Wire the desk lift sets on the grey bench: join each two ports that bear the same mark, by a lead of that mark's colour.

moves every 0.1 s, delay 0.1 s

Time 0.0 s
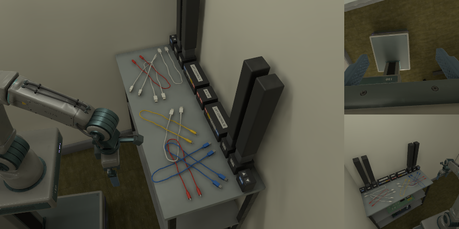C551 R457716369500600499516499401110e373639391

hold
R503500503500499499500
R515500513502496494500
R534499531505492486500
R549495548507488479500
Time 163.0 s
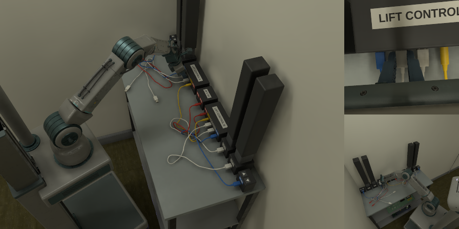C551 R521785546539591513532500405017e461684474

hold
hold
hold
R501499500
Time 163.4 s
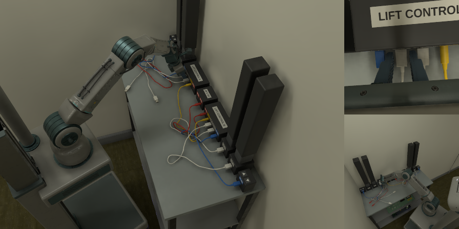C551 R520785546539591513532500405025e461683474

hold
R500500500
hold
R497494499
R493484497
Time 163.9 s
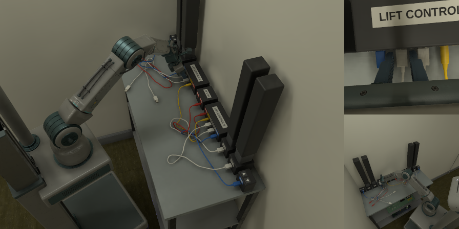C551 R520785546539591513532500405025e461684474

R486479495500507500500
R477481494499520500500e480484506
R467486493499531500515
R459492490499538500500
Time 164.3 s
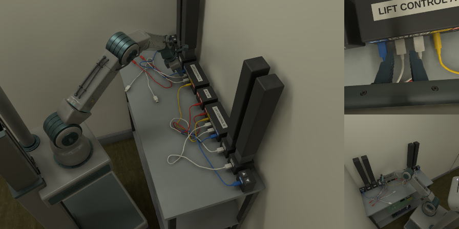C551 R514777544541591508519500402025e455677474

R455495488500541500500
R453499488499542500500
R453500488499543500500
R453502488499543500500e483503514
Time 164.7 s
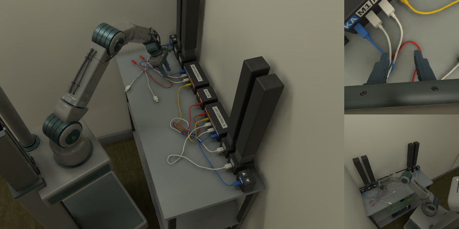C551 R495775540538591484460500408040e442674482

R452503488499542500500e488504511
R453503488499542500500
R453504489499542500500
R453505489499542500500
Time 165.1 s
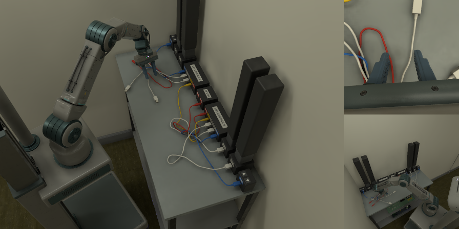C551 R474776535521591464413500451040e435675487

R453507489499542500500e487497504
R453508488500542500500e477494506
R459510491500538500500e472495508
R469511493500530501500e469500511
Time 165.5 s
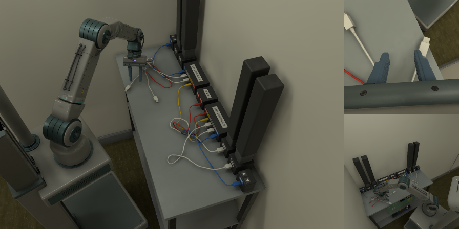C551 R454779530495591458401500512040e428673489

R482510496500519501500e474503511
R492504499500508500500e487502506
hold
hold
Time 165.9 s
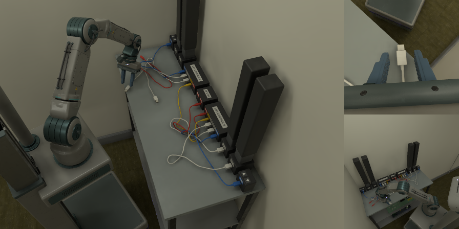C551 R444782528482591462409500542040e418673493

hold
hold
R501509499502501499490e496503503
R502517499504501498500e492505506
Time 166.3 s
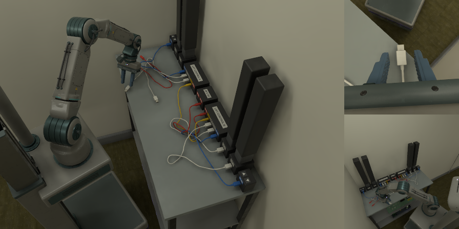C551 R445783528482591462409500542040e418673493

R501516500e492506507
R501512500e494507507
R501508500e495506506
R500505500e495504504
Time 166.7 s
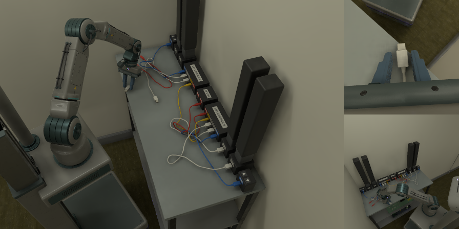C551 R445789528484592465410500543030e415676496

Re497502502
hold
hold
R500500500500500500470
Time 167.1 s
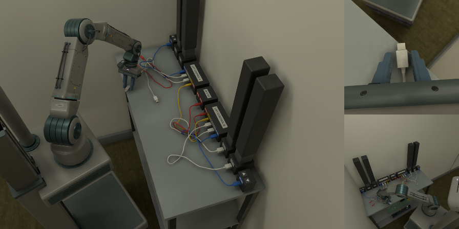C551 R445790528484592465410500543030e414677497

hold
hold
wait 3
R500490500e493496498
R501481501501498500500e488493497
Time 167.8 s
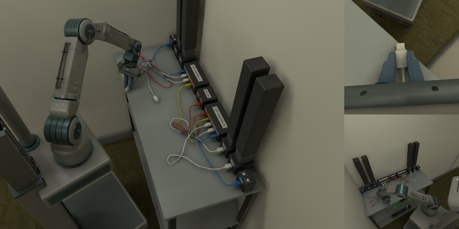C551 R445790528484592465410500543017e414677497

R507477505501489500500e491494497
R515478510500478500500
R523480516499469500500
R527482520499465500500
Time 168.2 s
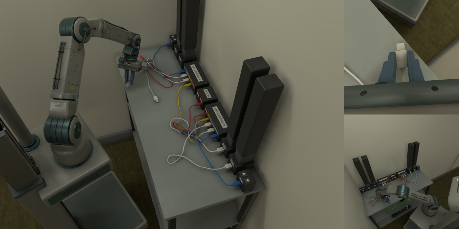C551 R448781530490592463404500527017e410675496

R530485522500464500500
R532489523500463500500
R533493524500463500500
R532497524500464499500
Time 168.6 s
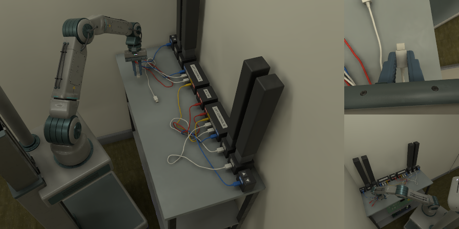C551 R461774540511592462404500473017e412677497

R533499524500464499500
R532500525500463500500
R533503525501463500500
R532505525501463499500
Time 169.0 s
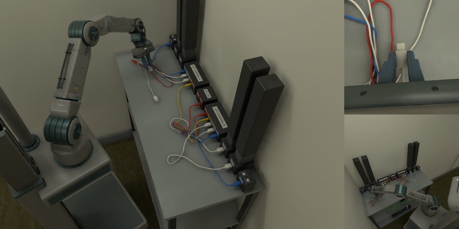C551 R475773550530591472433499426017e417681499

R532506524501463499500
R531509524501463499500
R531512523501464500500
R530514522501465500500
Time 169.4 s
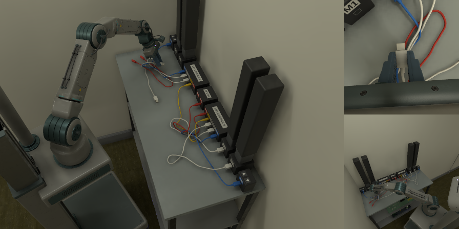C551 R490776561541591493483500401017e425683498

R525514517501470499500
R518512511501478499500
R509506505501488500500
hold
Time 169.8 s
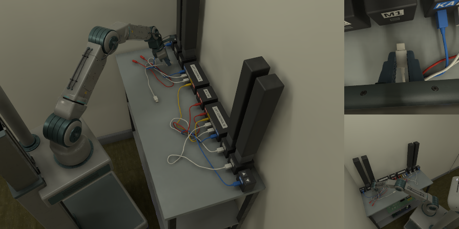C551 R500782569540591511527500404017e435687496

hold
R499500500
hold
hold
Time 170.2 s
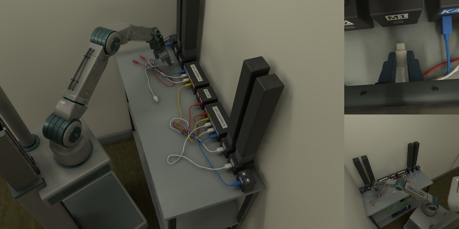C551 R501782569540591513530501405017e437687495

R512500504499499500500
R523501508499498500500
R521504507
R512505504
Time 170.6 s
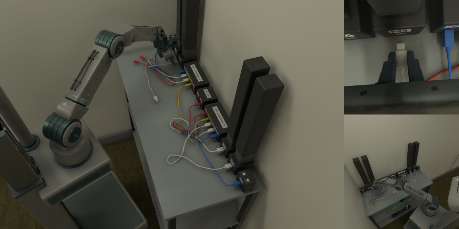C551 R507783571539591513531500405017e440691496

R506504502
R506504501
R506501501
R505500501
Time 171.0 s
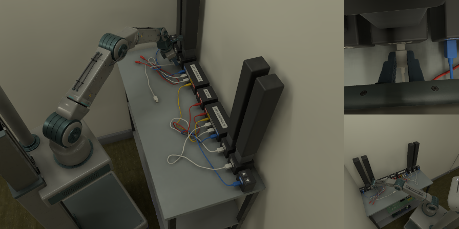C551 R510784572539591513532500405017e443696497

R505500502
hold
R503500501
hold
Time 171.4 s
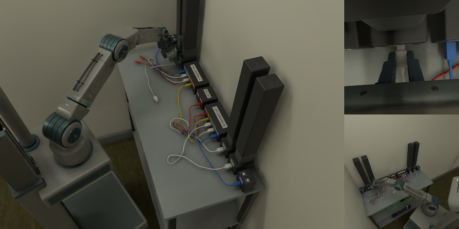C551 R511784572539591512531499405017e443697497

R503500501
R503500501
R506500501
R509500502
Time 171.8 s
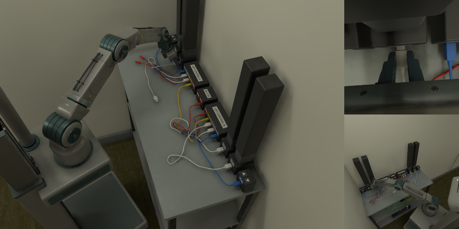C551 R511784572539591513532500405017e444697497

R514500504
R515500504
R512500503
R508500502
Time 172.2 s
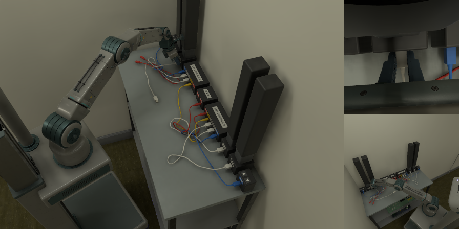C551 R512784573538592512532499405017e445700497

R504500500
R501500499
R500500499
R500500499
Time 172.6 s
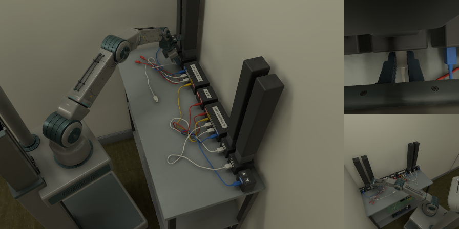C551 R512784573539591513532500405017e445698497

hold
R500500499
hold
hold
R500500499499500500510
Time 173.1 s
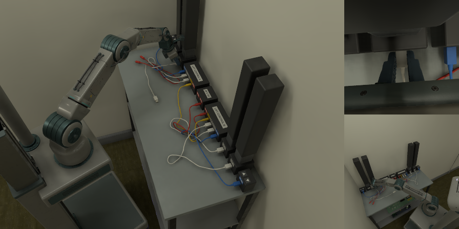C551 R512785573539591513532500405017e444698497

R500500499499500500508
hold
hold
hold
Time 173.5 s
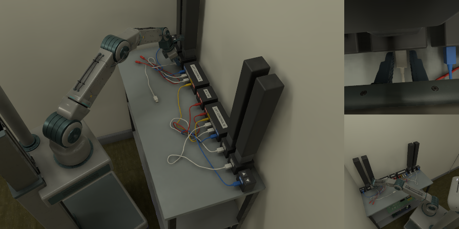C551 R512785572539591513532499405025e444698497

hold
R496489498
R491479497500498500500
R488476498500487501500
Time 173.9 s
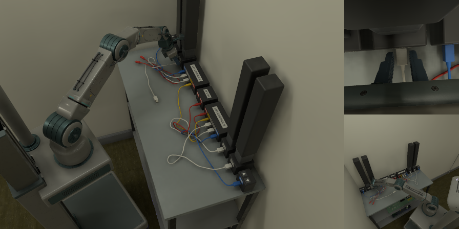C551 R511781572539591513532499405025e444696497

R486480501500475501510
R480484503500467501500
R471487504499462502500
R467492505499460502500e521487474
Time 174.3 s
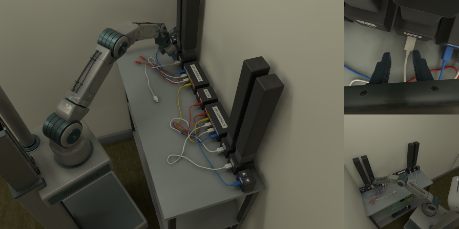C551 R503774573530592526566499425035e445685489

R468496505499460501500
R468498505499460501500
R466499505499460501500
R467502504499460501500
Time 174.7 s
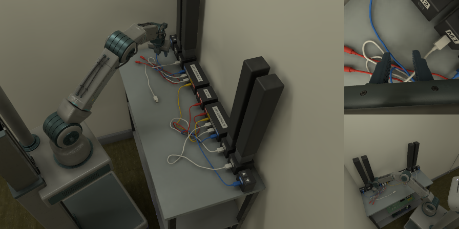C551 R488772575509593536597499476035e453681479

R467504504498460501500
R467505504498460500500
R467505505499460500500
R468507504499461500500
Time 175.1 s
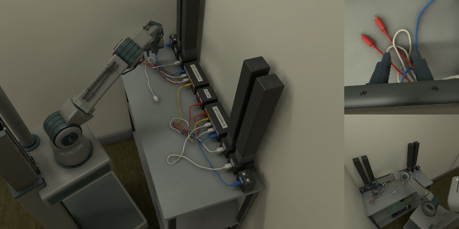C551 R474774577488594532593500536035e460687477

R469509504499461499500
R469511504499460499500
R471513503499461499500
R479515503500468499500
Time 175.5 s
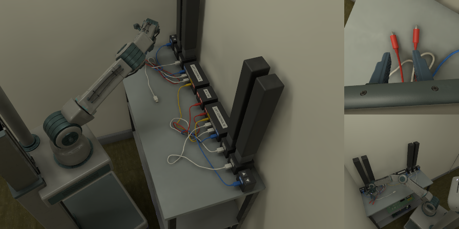C551 R460778579473595518557500582035e461698483

R487514502500476499500
R495508500500487499500
hold
hold
